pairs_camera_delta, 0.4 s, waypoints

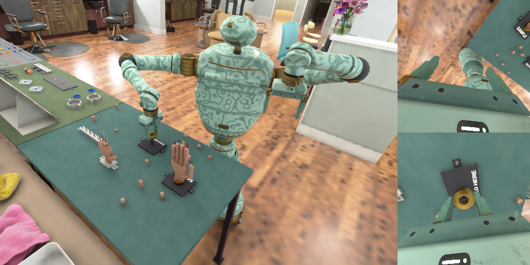R -235 9 1118, -8 81 58, 60 -43 68, 47. L 313 -77 847, -7 81 58, -97 -20 17, 110. Base. Camera 749, 7 -81 -58

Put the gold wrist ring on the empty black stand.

R: position x=-2 y=+4 z=+2 rotation rx=-0.2 ry=+0.0 rz=+0.0 grip=-3 | L: position x=+0 y=+0 z=+0 | base forward=+0 left=+0 turn_left=+0.0
